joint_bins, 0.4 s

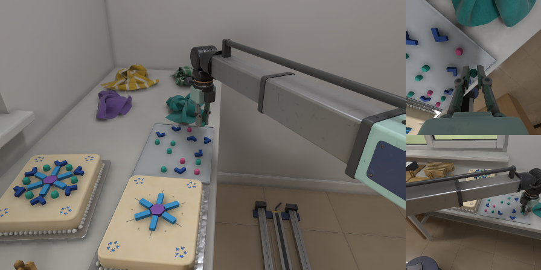R joints 4 86 212 212 0 -87 -10, 930 -59 55, 0 0 -100, 11 -99 0, 16. Torso joints 698. Base. Camera 208 379 538, 72 -44 -54, -51 -86 3

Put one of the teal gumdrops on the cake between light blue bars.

117 134 104 104 128 123 195 39 128 128 128 128
